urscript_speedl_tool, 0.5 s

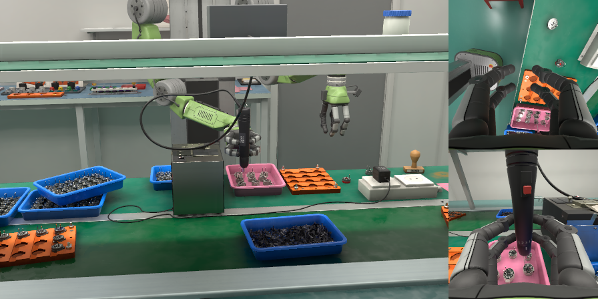R 55 398 1412, 9 1 -100, -100 0 -9, 23, tips 18 -19 146, 18 21 146, -18 20 146, -18 -18 146. L 356 387 1571, 0 100 0, 25 0 -97, 27, tips 18 22 147, 18 -21 147, -18 -21 147, -18 21 147. Base. Camera 525, 0 27 96, 100 1 0

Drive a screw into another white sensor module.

speedl(in_tool([0.000, -0.002, -0.001, 0.00, 0.00, 0.00]), a=5) # right
rq_move(238) # right
set_thumb([0.000, 0.000, 0.000]) # right
set_index([0.000, 0.000, 0.000]) # right
set_middle([0.000, 0.000, 0.000]) # right
set_ring([0.000, 0.000, 0.000]) # right
speedl(in_tool([0.000, 0.000, 0.000, 0.00, 0.00, 0.00]), a=5) # left
rq_move(200) # left
set_thumb([0.000, 0.000, 0.000]) # left
set_index([0.000, 0.000, 0.000]) # left
set_middle([0.000, 0.000, 0.000]) # left
set_ring([0.000, 0.000, 0.000]) # left
set_base([0.000, 0.000, 0.000])
